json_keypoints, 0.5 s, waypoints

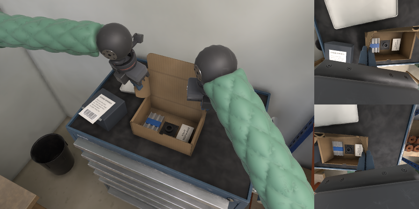R 795 -15 178, 22 12 -97, 52 -85 1, 2. L 734 203 176, 25 1 -97, 0 -100 -1, 2. Base. Camera 404 -189 705, 45 43 -78, 64 -76 -5
{"right": {"points": [768.7, -29.5, 294.4, 789.5, -6.0, 178.1, 800.9, -24.6, 178.4]}, "left": {"points": [703.8, 202.1, 292.5, 734.1, 192.3, 176.3, 734.1, 214.2, 176.5]}, "base": [0.0, 0.0, 0.000]}

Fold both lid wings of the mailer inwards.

{"right": {"points": [725.0, -17.8, 275.5, 771.0, 4.4, 166.4, 775.7, -15.0, 166.3]}, "left": {"points": [672.2, 169.3, 274.2, 723.7, 173.6, 165.4, 717.6, 193.0, 165.2]}}
